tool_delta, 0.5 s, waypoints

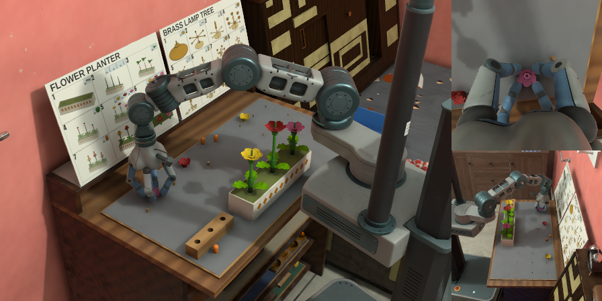R -200 1053 1326, 8 99 -8, -100 8 1, 37, tips 0 -27 157, 28 0 158, 0 29 158, -28 0 158. Camera 1089, 0 57 82, 100 -1 0

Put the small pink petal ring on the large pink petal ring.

R473464454499500502496t500501499i497500499m500497499r502500499
